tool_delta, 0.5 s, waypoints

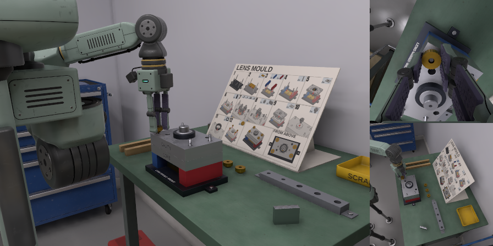R -82 202 805, 0 100 0, 46 0 89, 26. Base. Camera 1188, -1 24 97, 100 4 0

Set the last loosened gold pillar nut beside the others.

R500500500500500504515 B500500500
